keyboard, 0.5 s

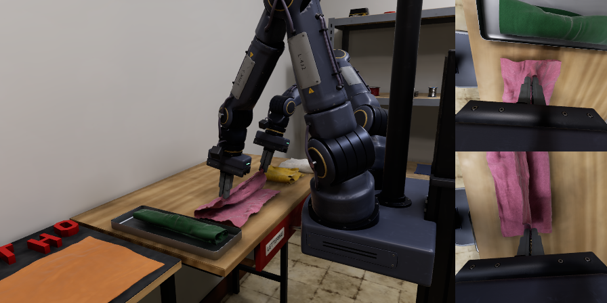R 113 336 1118, -31 94 -16, -82 -18 55, 2. L -19 334 884, -16 98 10, -85 -19 50, 2. Base. Camera 1219, -1 24 97, 100 3 0

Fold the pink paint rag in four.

R> d16 f23 s12 i2 e1 j1 L> d17 f24 s12 i1 j2
